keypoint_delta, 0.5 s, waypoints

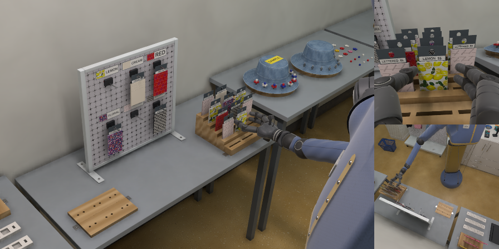R 337 1204 1863, -68 6 73, 73 12 68, 86, tips 0 -55 177, 15 53 178, -15 53 178. Base. Camera 2076, 3 56 83, 100 -5 0

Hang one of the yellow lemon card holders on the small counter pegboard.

R494496506503500504497499497t500501500i500500500m500500500 B500500500
